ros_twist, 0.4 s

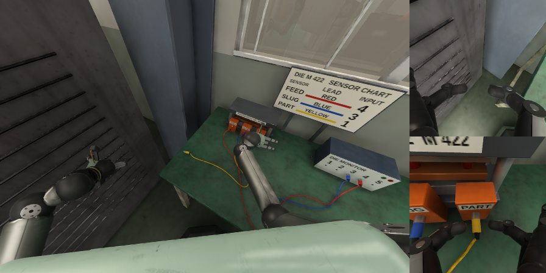R 620 -387 50, 51 -52 -69, -62 -77 13, 32, tips 0 -26 129, 23 102 129, 0 24 131, -23 100 131. L 476 370 167, 75 6 -66, 0 -100 -9, 31, tips 0 25 129, 23 -102 129, 0 -24 131, -23 -103 129. Base. Camera 129 -6 719, 63 -6 -77, -9 -100 0

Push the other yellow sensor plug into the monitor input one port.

right_twist: {linear: {x: 0.000, y: 0.001, z: 0.000}, angular: {x: 0.00, y: 0.00, z: 0.00}}
right_gripper: {position: 0.032}
right_thumb: {thumb_x: 0.000, thumb_y: 0.000, thumb_z: 0.000}
right_index: {index_x: 0.000, index_y: 0.000, index_z: 0.000}
right_middle: {middle_x: 0.000, middle_y: 0.000, middle_z: 0.000}
right_ring: {ring_x: 0.000, ring_y: 0.000, ring_z: 0.000}
left_twist: {linear: {x: 0.000, y: 0.001, z: 0.000}, angular: {x: 0.00, y: 0.00, z: 0.00}}
left_gripper: {position: 0.032}
left_thumb: {thumb_x: 0.000, thumb_y: 0.000, thumb_z: 0.000}
left_index: {index_x: 0.000, index_y: 0.000, index_z: 0.000}
left_middle: {middle_x: 0.000, middle_y: 0.000, middle_z: 0.000}
left_ring: {ring_x: 0.000, ring_y: 0.000, ring_z: 0.000}
cmd_vel: {linear: {x: 0.000, y: 0.000}, angular: {z: 0.000}}
